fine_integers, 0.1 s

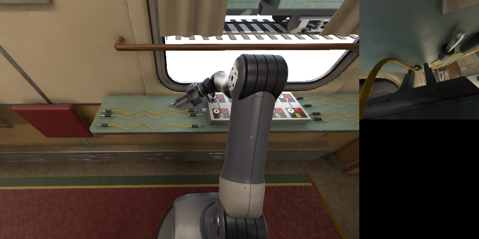R 560 161 15, -3 82 -57, -100 -4 -1, 27. Base. Head 0 50. Camera 18 153 521, 65 0 -76, 0 -100 0
56019,16080,1512,-16742,16087,8731,2655,0,0,0,2,8650

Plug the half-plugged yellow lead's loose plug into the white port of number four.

56063,16109,1452,-16757,16045,8653,45,3,-1,0,-1,8650
